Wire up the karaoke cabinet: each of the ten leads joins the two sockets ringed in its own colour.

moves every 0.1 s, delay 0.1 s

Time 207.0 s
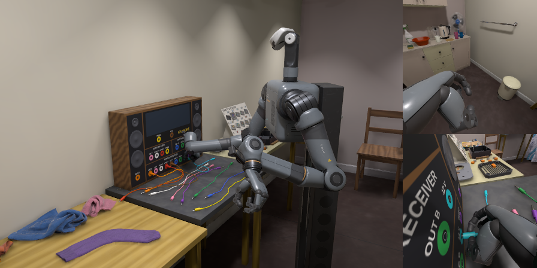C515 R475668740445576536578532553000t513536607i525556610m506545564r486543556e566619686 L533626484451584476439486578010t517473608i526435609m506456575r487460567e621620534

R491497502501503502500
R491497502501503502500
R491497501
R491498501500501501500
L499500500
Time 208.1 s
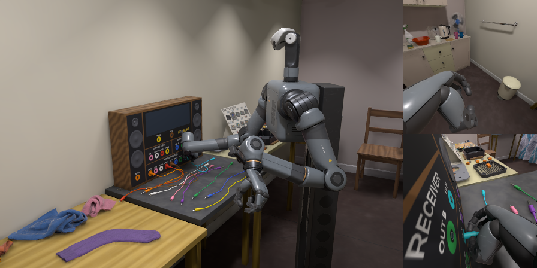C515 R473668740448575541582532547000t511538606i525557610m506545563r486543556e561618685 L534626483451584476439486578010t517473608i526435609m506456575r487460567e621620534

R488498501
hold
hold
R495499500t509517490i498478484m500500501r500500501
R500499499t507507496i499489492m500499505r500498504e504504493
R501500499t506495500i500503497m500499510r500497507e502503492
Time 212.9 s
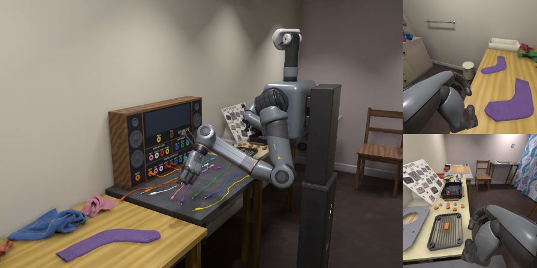C515 R580626753462584539584513553011t518527608i526565609m506544575r487540567e643625676 L476627548446584507492487599010t517473608i526435609m506456575r487460567e577620541

B500500421
B500500424
L500499500 B500500429
B500500433
B500500438
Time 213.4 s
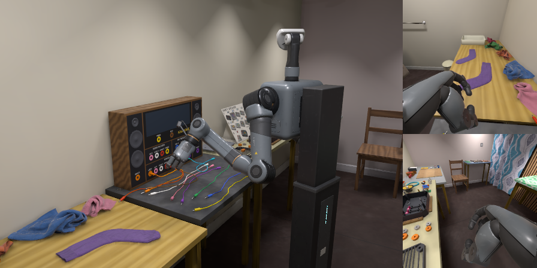C515 R624626756475584548596513526011t518527608i526565609m506544575r487540567e660625664 L464626591450584523522487597010t517473608i526435609m506456575r487460567e558620554

B500500444
B500500452
L500500499 B500500460
R499500500 B500500466
B500500474
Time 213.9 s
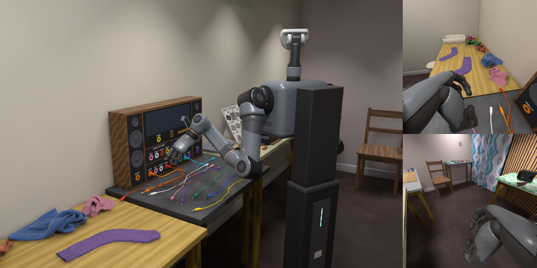C515 R653626750486584552599513506011t518527608i526565609m506544575r487540567e670625652 L464626621456584532541487590010t517473608i526435609m506456575r487460567e548620566

R499500500500499500500 B500500483
R499499500 L500500499 B500500492
R499499500
L499500499
hold
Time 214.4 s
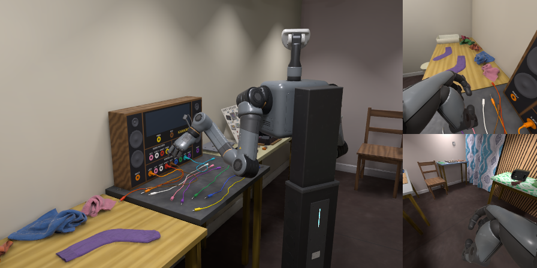C515 R661626747488584553599513501011t518527608i526565609m506544575r487540567e673625649 L465626629458584535546487588010t517473608i526435609m506456575r487460567e546620570

hold
hold
L503501505500502500500
L506503512500505500500
L509506520499509500500
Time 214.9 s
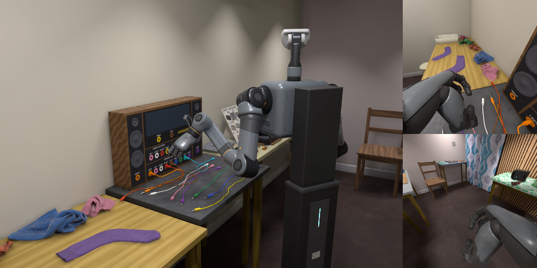C515 R661626747488584553599513501011t518527608i526565609m506544575r487540567e673625649 L465627630458584536547486587010t517473608i526435609m506456575r487460567e546620569

L512508527499512499500
L516510534499515499500e494499501
L518511539498517500500e491499501
L519512540498518502500e490500503
L519512540498518503500e490501504
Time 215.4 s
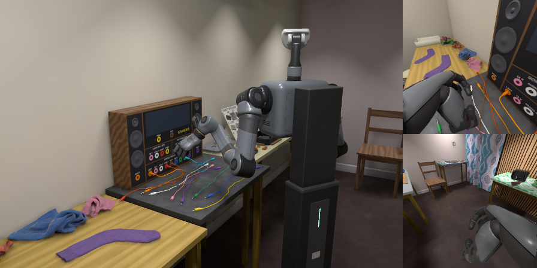C515 R661626747488584553599513501011t518527608i526565609m506544575r487540567e673625649 L473632648469585543569489571010t517473608i526435609m506456575r487460567e543620570

L518511540497517504500e488501507
L519512541497518504500e487500509
L519512541498518504500e487501510
L519512540498518504500e487501512
L518511540498518503500e487501514
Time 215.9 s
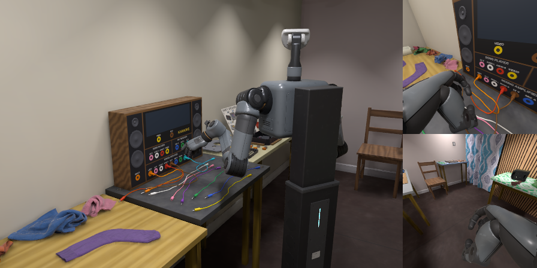C515 R661626747488584553599513501011t518527608i526565609m506544575r487540567e673625649 L484639672478586547590498544010t517473608i526435609m506456575r487460567e536621575

L518511540499518501500e487501516
L518512540499518499500e487502517
L518512541499518498500e488502519
L518511541499518497500e488501522
L518512541499518496500e488500524
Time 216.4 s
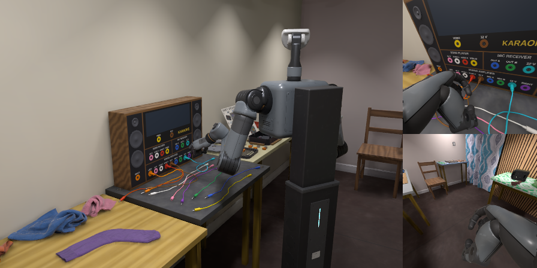C515 R661626747488584553599513501011t518527608i526565609m506544575r487540567e673625649 L493645692492587549599500515010t517473608i526435609m506456575r487460567e529622585

L517513541498518495500e488500526
L516514540497518495500e489499528
L515517540497518495500e489497529
L512521538497517496500e489496528
L505526531498516497500
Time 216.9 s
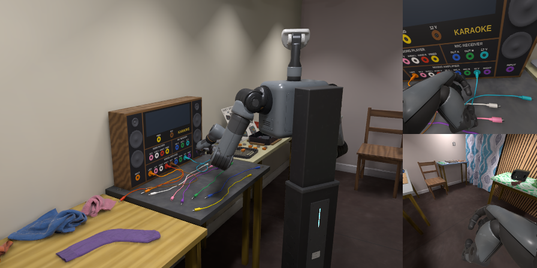C515 R661626747488584553599513501011t518527608i526565609m506544575r487540567e673625649 L504654717518589542597491477010t517473608i526435609m506456575r487460567e522621600

L500529523499514498500
L496525514499508499500
L495519506
L497512502
L498507500501500500500
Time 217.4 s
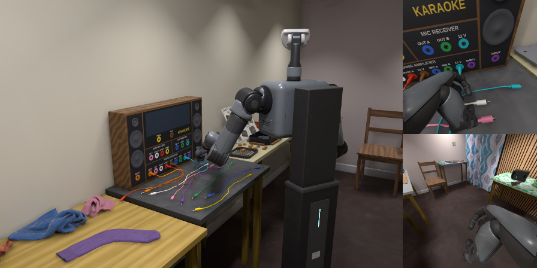C515 R661626747488584553599513501011t518527608i526565609m506544575r487540567e673625649 L504668726527589536592488462010t517473608i526435609m506456575r487460567e519620609

L499503500
L499502500
hold
hold
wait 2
L500504503
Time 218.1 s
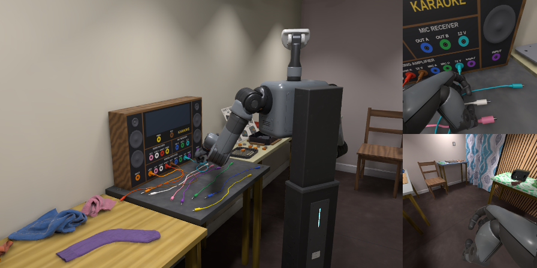C515 R661626747488584553599513501011t518527608i526565609m506544575r487540567e673625649 L503669727527589537592488462010t517473608i526435609m506456575r487460567e520620609

L501509507500501500500
L502511509
L502513508500501500500
L501514507500501500500
L501514506500501500500
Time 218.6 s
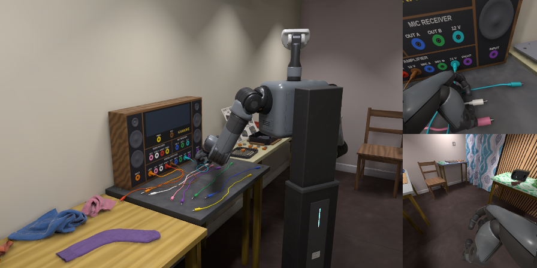C515 R661626747488584553599513501011t518527608i526565609m506544575r487540567e673625649 L504674730527589536591488461010t517473608i526435609m506456575r487460567e521620613

L501514504500501500500
L500512502500501500500e499498503
L501508500
Lt500499500
Lt500495500i500505500
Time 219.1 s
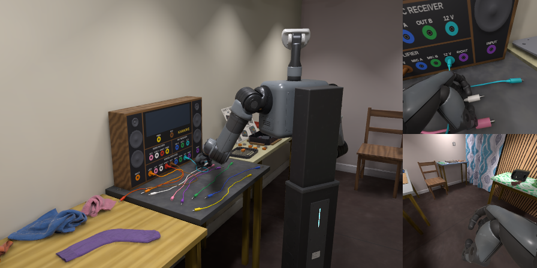C515 R661626747488584553599513501011t518527608i526565609m506544575r487540567e673625649 L504679732528589536590488459011t517473608i526435609m506456575r487460567e521619616

hold
L501505499500500500500i500505500
Lt500497500i499505500
R500500501 Li499505500
Lt500498500i500501500
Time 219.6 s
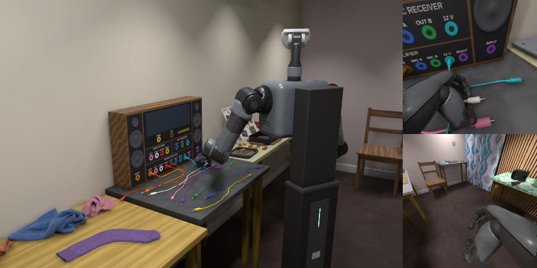C515 R661626747488584553599513501011t518527608i526565609m506544575r487540567e673625649 L504679732528589536590488458003t517468608i525441609m506456575r487460567e521619616

Lt500500499i500502498
Lt501497498i500505497m500500497r500500498
Lt501495497i500508496r500500497
L501504499m500500497
Lt501494498m500500497r500500497
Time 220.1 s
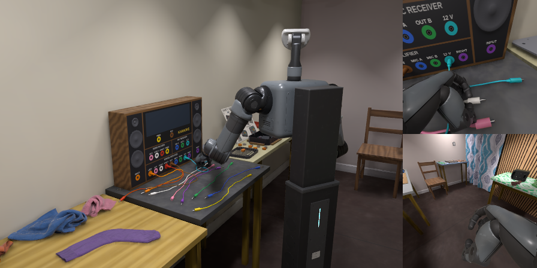C515 R661626747488584553599513501011t518527608i526565609m506544575r487540567e673625649 L504679732528589536590489458001t517468607i525444608m506456573r487459565e521619616

R500500500 Li500505498m500500497r500500497
Lm500500497
hold
Li500506497m500500497r500500497
hold
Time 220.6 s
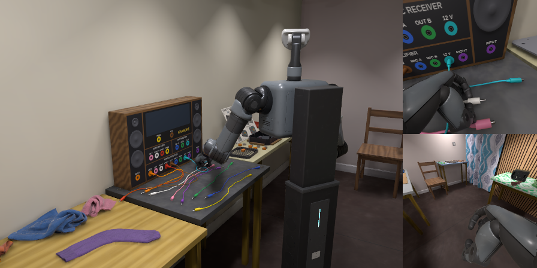C515 R661626747488584553599513501011t518527608i526565609m506544575r487540567e673625649 L504679732528589536590489458001t517468607i525445608m506456569r487459563e521619616

hold
Lm500500497r500500497
hold
hold
Lm500499499r500499497
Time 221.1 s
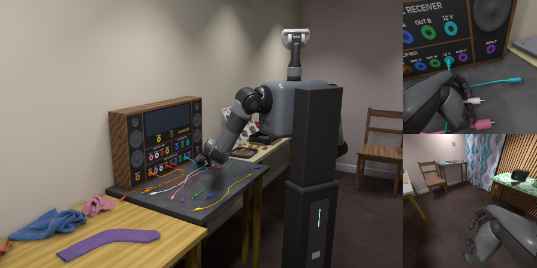C515 R661626747488584553599513501011t518527608i526565609m506544575r487540567e673625649 L504679732528589536590489458001t517468607i525445608m506456565r487458561e521619616

hold
L502503498t501492497i499507496
L505498496t502488495i499510494
L508491494500498499500
L513480491500494499500i499511494r500501498
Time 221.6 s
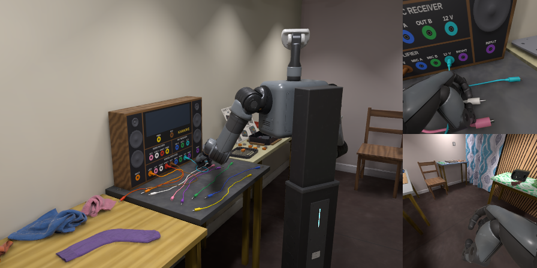C515 R661626747488584553599513501011t518527608i526565609m506544575r487540567e673625649 L505678731528589536590488459001t516467607i525445608m506455564r486456558e521620615

L518473486500490499500t502491497i499509496
L523471479500486499500
L526472473500483499500t502490496i499510495e521510482
L527476469500482498500t503488495i499511494e523509481
L526479466500482498500i499511493e525508480
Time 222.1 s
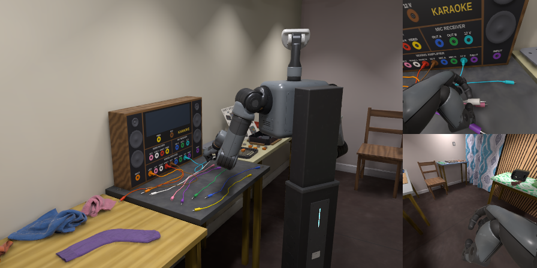C515 R661626747488584553599513501011t518527608i526565609m506544575r487540567e673625649 L516664721520588542597487481000t515467607i525445609m506455564r486457557e529624607

L521480462501481498500e525506478
L515482459501481498500
L506484457500482499500
L498486456500482499500
L490488456500482498500
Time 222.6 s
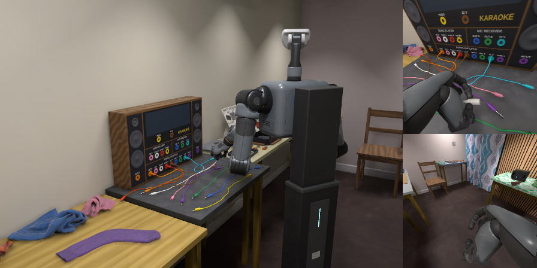C515 R661626747488584553599513501011t518527608i526565609m506544575r487540567e673625649 L524654700507587548597484515000t515467608i525445609m506455564r486457557e542626594

L483490458501482498500e512496475
L477492461501481499500e508495478
L471494465500481499500
L464496472500482499500
L460498479501482499500e502500500
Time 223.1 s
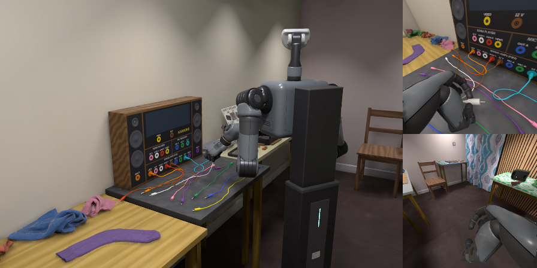C515 R661626747488584553599513501011t518527608i526565609m506544575r487540567e673625649 L512649678493587550586480547000t515467608i525445609m506455564r486457557e549624581

L458500486501482500500t503490495i499509494e491502507
L456503493501482500500t503488495i499511493e483503514
L454505498501482499500t503490496i499509495e481503520
L454506501501482499500t503491496e485503525
L454509504501482500500t503490495i499509494e487503529
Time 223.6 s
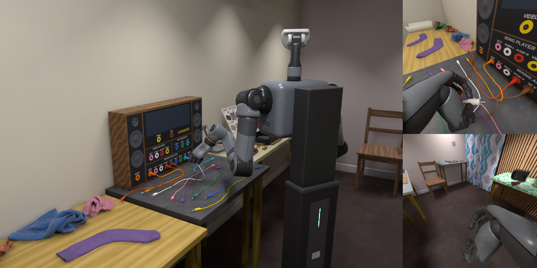C515 R661626747488584553599513501011t518527608i526565609m506544575r487540567e673625649 L487651672477586546564477573000t515467608i525445609m506455564r486457557e544625586

L457513507502482501500t503488495i499511493e487502531
L459517509502482501500e486500533
L461520512501482500500t504488495e485498536
L465524515501482500500e485495539
L469527517502483500500e485493539
